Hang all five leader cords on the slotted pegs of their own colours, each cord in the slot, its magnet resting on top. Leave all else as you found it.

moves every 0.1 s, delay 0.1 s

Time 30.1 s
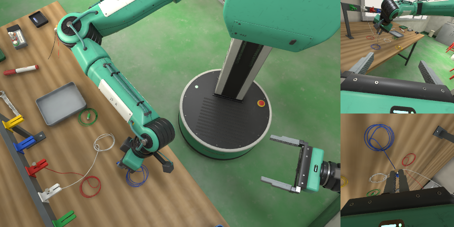C566 R466688293445582482465459416009e439636376 L570665291408520534534494594110e686689329

R477474509473525497500
R476475510472525497500
R476475510472525496500e490495526
R475476510471524495500
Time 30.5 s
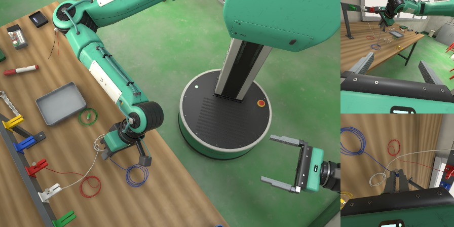C566 R456677296440575472438435457009e434636388 L570665291408520534534494594110e686689328

R475476510471523494500
R474477511471523493500
R474477511470522492500
R474478511470521492500
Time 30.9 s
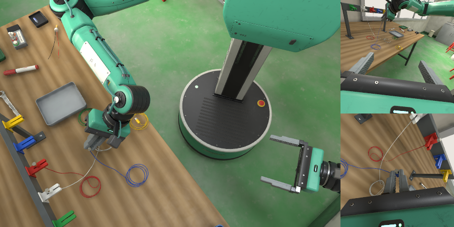C566 R445667301436568464425435510009e431634400 L570665291408520534534494594110e686689328

R473479511470520491500
R473480511470519491500
R472480511469518490500
R471482510470517490500
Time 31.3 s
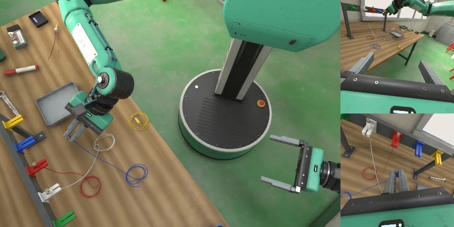C566 R433659305433559455427460556009e429631413 L570665291408520534534494594110e686689328

R468484508475514491500
R469487504481510493500
R476492500489505496500
R484497498495502498500
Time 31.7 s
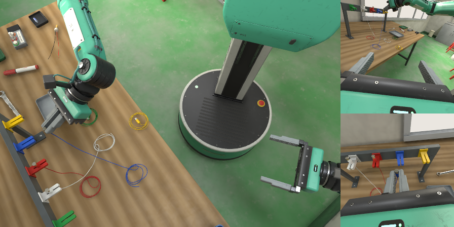C566 R420652308431551449438495579009e428628424 L570665291408520534534494594110e686689328

R493499498
hold
hold
hold
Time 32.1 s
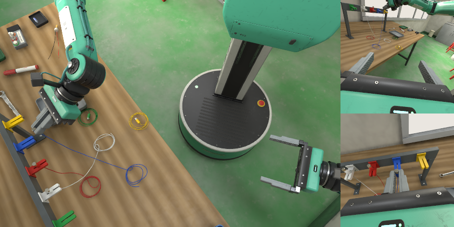C566 R415652307431550448440500580009e428627425 L570665291408520534534494594110e686689328

hold
hold
R503498500
hold
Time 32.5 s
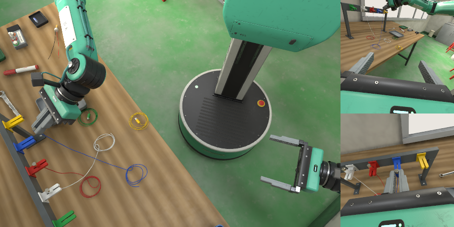C566 R415652307431550448440500580009e428627425 L570665291408520534534494594110e686689328

hold
hold
hold
hold
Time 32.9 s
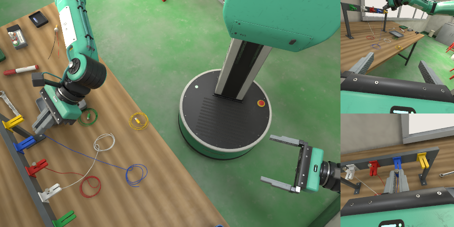C566 R416652307431550448440499580009e428627425 L570665291408520534534494594110e686689328

hold
R498502499
R495505498
R491506495499500500500e500501495
R488504493e500501494
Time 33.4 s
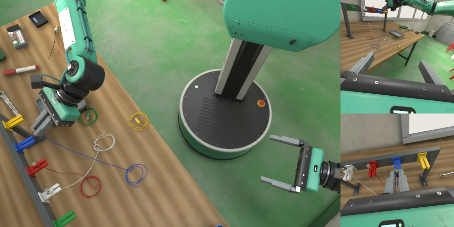C566 R414654306431550448440500580009e428628425 L570665291408520534534494594110e686689328

R488502492e500503493
R490500492e500503492
R491499493
R492500494
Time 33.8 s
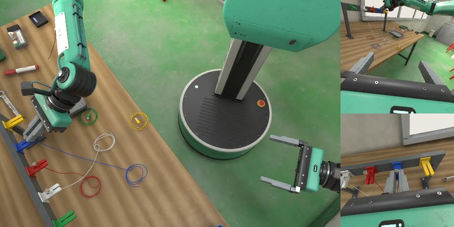C566 R409655302431550448440500580009e428628422 L570665291408520534534494594110e686689328

R496501497
R500500499
hold
hold
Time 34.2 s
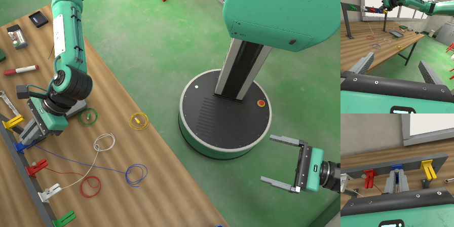C566 R407655300431549448440500580009e428629421 L570665291408520534534494594110e686689328

hold
hold
hold
hold
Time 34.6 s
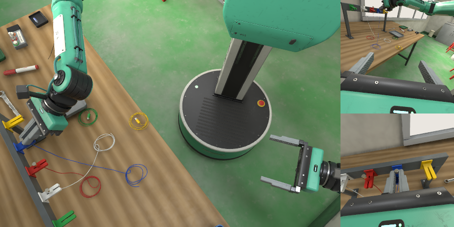C566 R407655300431549448440500580009e428629421 L570665291408520534534494594110e686689328

R501499500500500499515
hold
hold
hold
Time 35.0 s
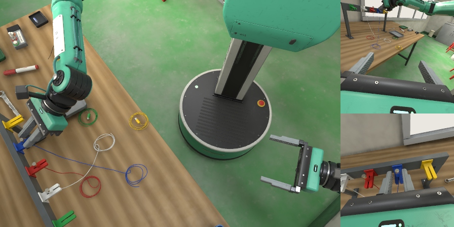C566 R407656300431550448440501580024e428629421 L570665291408520534534494594110e686689328

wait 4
R501499502
hold
R501498501
hold
hold
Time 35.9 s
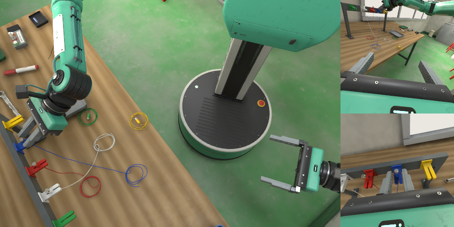C566 R407656300431550448440501580024e428629421 L570665291408520534534494594110e686689328

R506498505
R513498511500499500500
R523500522502498500500
R529505532505495498500
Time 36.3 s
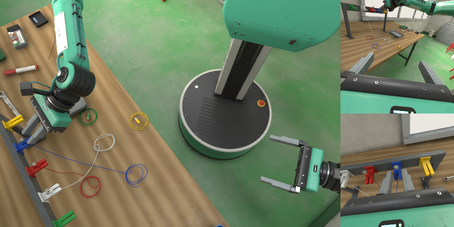C566 R410656303432550447439501579024e428628423 L570665291408520534534494594110e686689328

R529515538512489495500
R524525540517484492500
R518533540518480491500
R514537538517478491500
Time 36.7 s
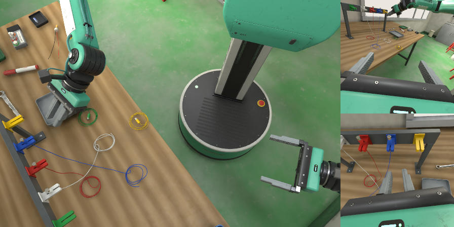C566 R422666321449567447423491563024e430617441 L570665291408520534534494594110e686689328

R511540536516477490500
R508543533515476490500
R506545530512475490500
R504544526509476490500
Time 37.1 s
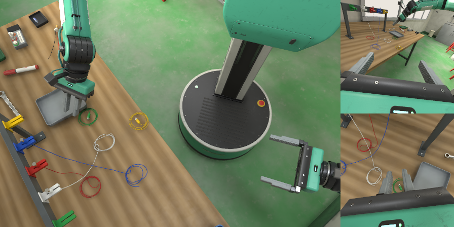C566 R425682333473582450407491535024e432610449 L570665291408520534534494594110e686689328

R503541521507480492500
R502535514504486495500
R502526508502492497500
R502515504501496499500
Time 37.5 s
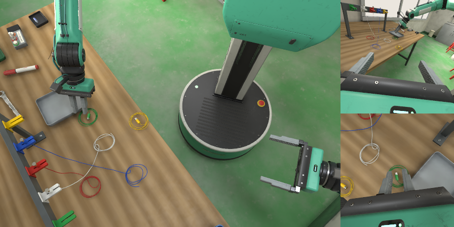C566 R425699341495588452400499510024e432608450 L570665291408520534534494594110e686689328

R501506502
hold
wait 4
R502499500
hold
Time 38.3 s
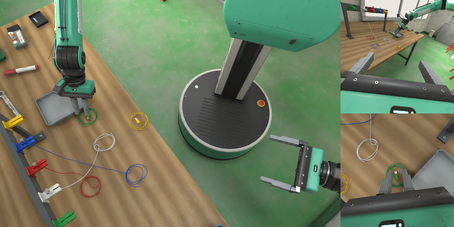C566 R425702341496588453400500508024e432609449 L570665291408520534534494594110e686689328

R501499500
hold
hold
R503502499
R505507498
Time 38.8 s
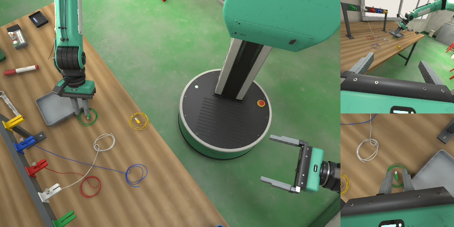C566 R426702341496588453400500508024e432609449 L570665291408520534534494594110e686689328

R506514498
R505518499501500499500
R503516499
R502512499
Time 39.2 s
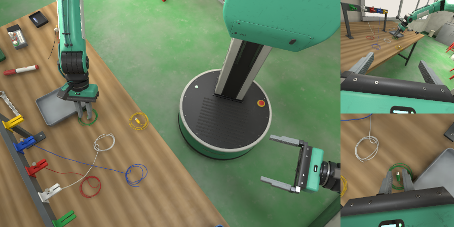C566 R427708340497588454400500507024e431613447 L570665291408520534534494594110e686689328

R502508501
R502505501
R501502501
hold
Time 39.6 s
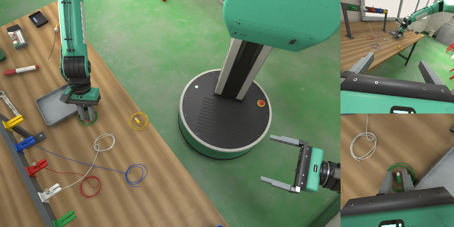C566 R428712340497589454400501507024e431615445 L570665291408520534534494594110e686689328

hold
R501498501500500500476
hold
hold
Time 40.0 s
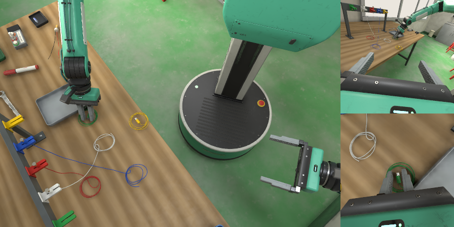C566 R428713340497589454400501508011e431615445 L570665291408520534534494594110e686689328

R501499500
hold
hold
R501491499
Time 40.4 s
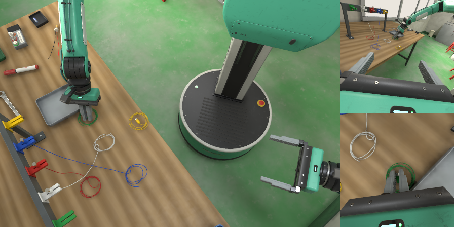C566 R428713340497589454400501507009e431615445 L570665291408520534534494594110e686689328

R502482497499501501500
R504469489498503503500
R508459480496506506500
R510456472492511512500
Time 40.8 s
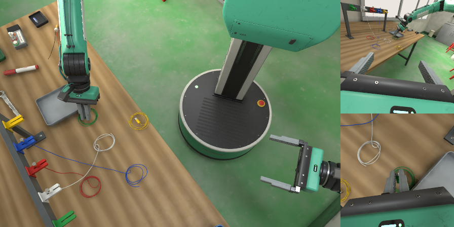C566 R429703336493588452401498511009e431613446 L570665291408520534534494594110e686689328

R512458466487515516500
R513460461482517518500
R514462459480517518500
R515463457478516519500e495536459
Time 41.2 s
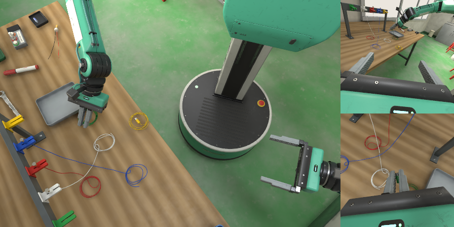C566 R433686322463572441408481534009e430618442 L570665291408520534534494594110e686689328

R516465456478515518500
R517466455476514518500
R518469456475512517500
R518471456475510517500
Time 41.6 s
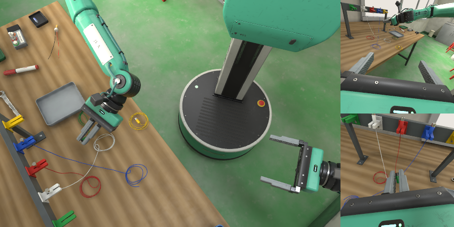C566 R440671303435537433424476560009e429634423 L570665291408520534534494594110e686689328

R519473455475509517500
R519475454474507518500e523539442
R519476454474505518500e525531445
R518477453474503517500e528526447
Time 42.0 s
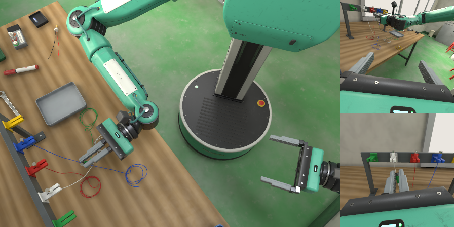C566 R447660284423495436437486577009e436652399 L570665291408520534534494594110e686689328

R517479454475501516500e530521449
R512484457482499513500e526513456
R506489462489499509500e521506464
R499494473495499504500
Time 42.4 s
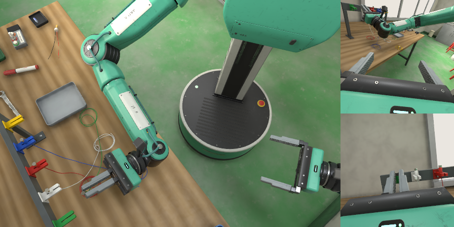C566 R453651265427460445440499580009e448661379 L570665291408520534534494594110e686689328

R496499484
R496501494
hold
R499500501500500501500
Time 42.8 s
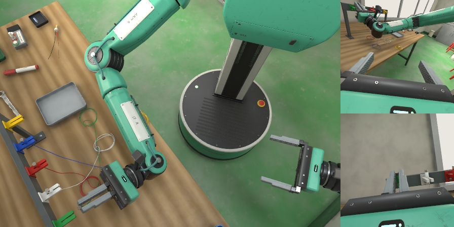C566 R452651258428457446440500580009e452661372 L570665291408520534534494594110e686689328

hold
hold
hold
hold
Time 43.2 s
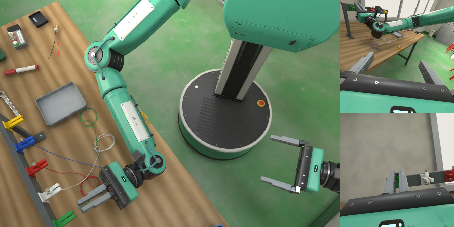C566 R452651258428456446440500580009e452661372 L570665291408520534534494594110e686689328

hold
R499500502
hold
hold
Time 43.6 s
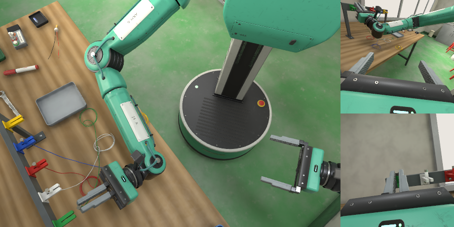C566 R451651259428457446440500580009e451661372 L570665291408520534534494594110e686689328

hold
R498499499
R494499496
R490499493
R488499492499500499500
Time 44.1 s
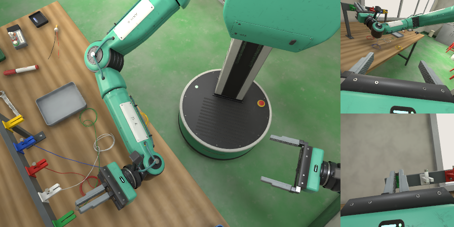C566 R449651257428456446440500580009e452661372 L570665291408520534534494594110e686689328

R488499493
R489499494
R490499494
R492500495
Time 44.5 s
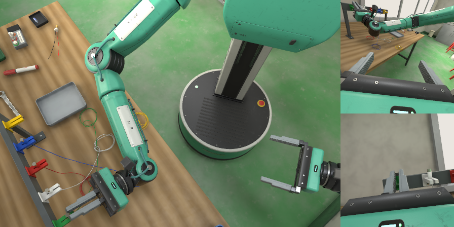C566 R445651254428457446440501580009e452661371 L570665291408520534534494594110e686689328

R496501497
R499501500
hold
hold
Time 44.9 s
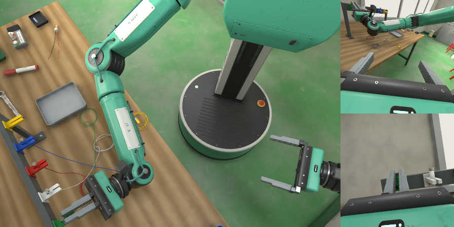C566 R442652252428457446440501580009e453661370 L570665291408520534534494594110e686689328

hold
hold
hold
hold
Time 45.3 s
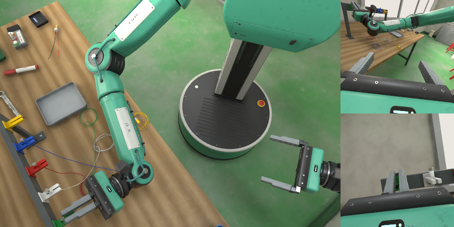C566 R442652252428457446440501580009e453661370 L570665291408520534534494594110e686689328

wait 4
R501499501500500500516
hold
hold
hold
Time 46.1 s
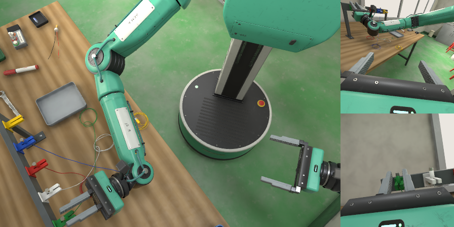C566 R442652252428457446440501580025e453661370 L570665291408520534534494594110e686689328

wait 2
R506498506
R513497512e497499504
R522499525500499496500e493501513
R527502537500497491500e490505522
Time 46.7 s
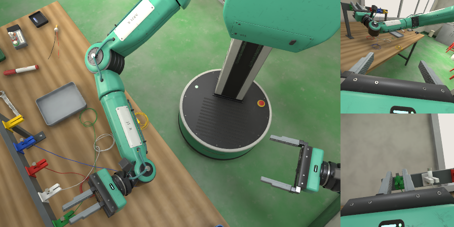C566 R445652254428457446440501580025e452661371 L570665291408520534534494594110e686689328

R525508543499495480500e489507529
R520510543498493471500e489507531
R516512541498493466500e490506531
R514515541498494463500e491505530
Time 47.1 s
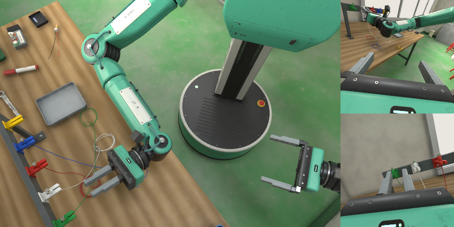C566 R455655271423477440436518575025e447663383 L570665291408520534534494594110e686689328

R512515540498497462500e493504528
R512517540498499461500e494503528
R511517539498501461500e494502528
R510518539499503462500e494501529
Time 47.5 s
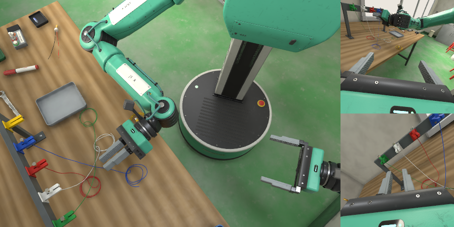C566 R461662288426518435451552570025e443664396 L570665291408520534534494594110e686689328

R510519540500505461500e495500530
R510519539501507462500e495498531
R510520540502509462500e494495533
R509520539503510462500e494493535
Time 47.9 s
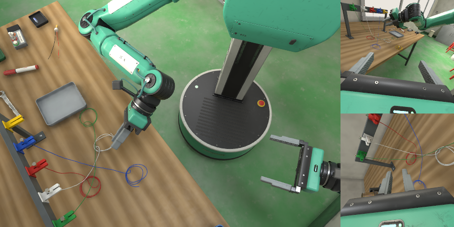C566 R465670304444555439490569572025e440664409 L570665291408520534534494594110e686689328

R509521539505512463500e494491536
R509522538507513464500e495487537
R508522537508514465500e496485538
R508523537509514465500
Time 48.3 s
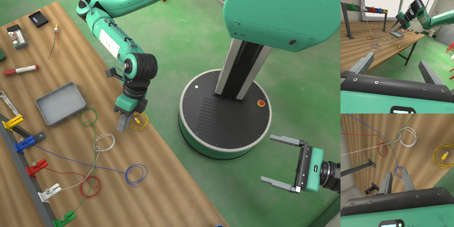C566 R468680320473583451537556574025e438659425 L570665291408520534534494594110e686689328

R508526537511515466500
R507527535512515469500
R506528531511512476500
R505528527509508484500
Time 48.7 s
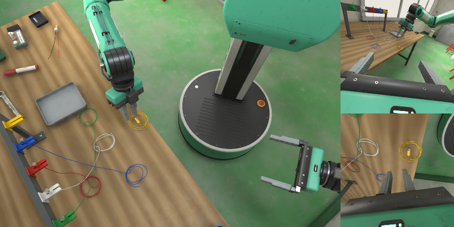C566 R472691336509594467571517568025e437653441 L570665291408520534534494594110e686689328

R504523518505504491500
R502517509
R501508503
hold
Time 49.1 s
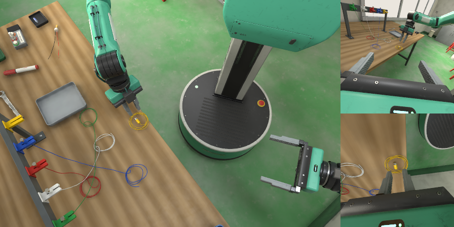C566 R473701343522594474577500563025e440654449 L570665291408520534534494594110e686689328

hold
hold
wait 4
R502503497
R503507494
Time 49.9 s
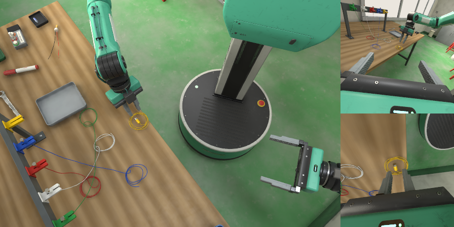C566 R473702343522594474577500564025e440654449 L570665291408520534534494594110e686689328

R503513493
R503516493500499500500
R504516494
R503514496
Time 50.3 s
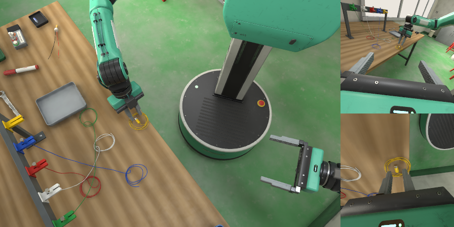C566 R474708340522594474577500564025e442660445 L570665291408520534534494594110e686689328

R502509499
R501505501
R500502501
hold
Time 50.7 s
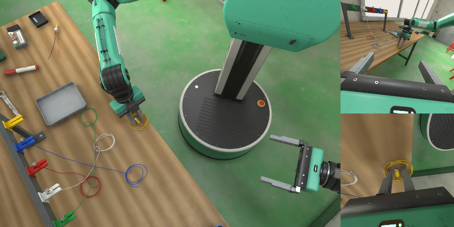C566 R474712339522594474577500564025e443662445 L570665291408520534534494594110e686689328

hold
R501499501500500501475
hold
hold
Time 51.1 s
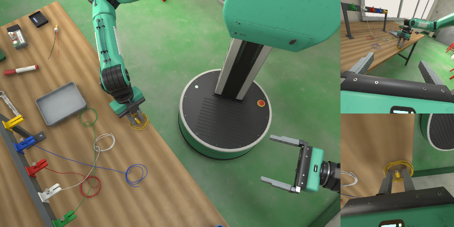C566 R474712339522594474577500564019e443662445 L570665291408520534534494594110e686689328

hold
hold
hold
R500492500
R498482500
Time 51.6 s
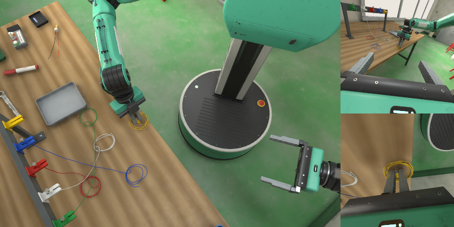C566 R474712339522594474577500564009e443662445 L570665291408520534534494594110e686689328

R491469498498497504500
R484460496497493510500
R477457495496489518500
R473459495496485525500
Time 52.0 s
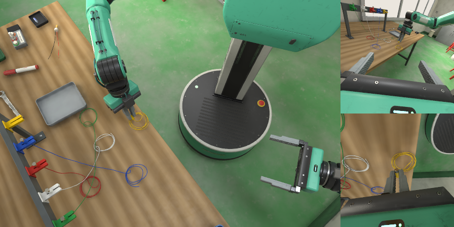C566 R468697337510595472569513571009e438652443 L570665291408520534534494594110e686689328

R469461495497483529500
R467464494498482530500
R466466494500482530500
R465467494501483530500
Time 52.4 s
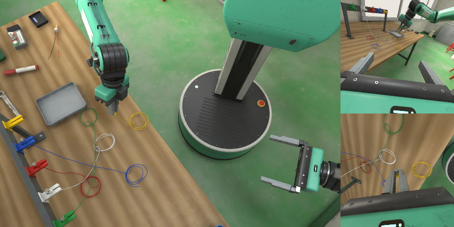C566 R456683335481593468542538583009e433642440 L570665291408520534534494594110e686689328

R463468494503484530500
R463470494505485530500
R462471494506486531500
R460471494508486532500
